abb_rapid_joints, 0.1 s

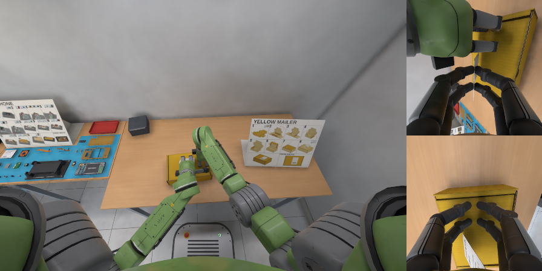R joints -27 -9 61 39 145 109 -13, 468 2 88, 2 1 -100, -100 -8 -2, 8, tips 18 -12 146, 18 12 147, -18 12 147, -18 -12 146. L joints -40 -45 44 102 -10 -83 73, 424 76 170, 70 8 -70, -70 -8 -71, 0, tips 18 6 145, 18 -6 146, -18 -7 146, -18 5 145. Torso joints 807. Base. Head 0 55. Camera 101 0 863, 57 0 -82, 0 -100 0
T_ROB_R: MoveAbsJ [-27.3,-9.1,61.1,38.7,144.7,109.2,-12.7], vmax, fine, tool0;
T_ROB_R: g_MoveTo 8.0;
T_ROB_R: Set_thumb [18.4,-12.0,146.4];
T_ROB_R: Set_index [18.4,12.0,146.6];
T_ROB_R: Set_middle [-18.4,12.0,146.6];
T_ROB_R: Set_ring [-18.4,-12.2,146.5];
T_ROB_L: MoveAbsJ [-40.1,-45.2,43.9,102.0,-9.6,-82.6,73.3], vmax, fine, tool0;
T_ROB_L: g_MoveTo 0.0;
T_ROB_L: Set_thumb [18.5,5.8,145.4];
T_ROB_L: Set_index [18.4,-6.1,145.8];
T_ROB_L: Set_middle [-18.4,-6.7,145.9];
T_ROB_L: Set_ring [-18.4,5.2,145.3];
Set_torso [806.7];
Set_base [0.0,0.0,0.0];
Set_head [0.0,55.0];

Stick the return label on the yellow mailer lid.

T_ROB_R: MoveAbsJ [-26.8,-8.5,60.4,38.0,145.1,109.3,-12.5], vmax, fine, tool0;
T_ROB_R: g_MoveTo 18.3;
T_ROB_R: Set_thumb [18.2,-18.9,149.1];
T_ROB_R: Set_index [18.4,14.1,147.7];
T_ROB_R: Set_middle [-18.4,14.1,147.5];
T_ROB_R: Set_ring [-18.4,-18.1,148.5];
T_ROB_L: MoveAbsJ [-39.2,-44.3,43.8,101.2,-9.5,-82.1,72.6], vmax, fine, tool0;
T_ROB_L: g_MoveTo 0.1;
T_ROB_L: Set_thumb [18.4,-0.9,142.6];
T_ROB_L: Set_index [18.4,5.1,140.5];
T_ROB_L: Set_middle [-18.4,5.1,140.4];
T_ROB_L: Set_ring [-18.4,-5.4,140.2];
Set_base [-0.1,-0.1,0.0];
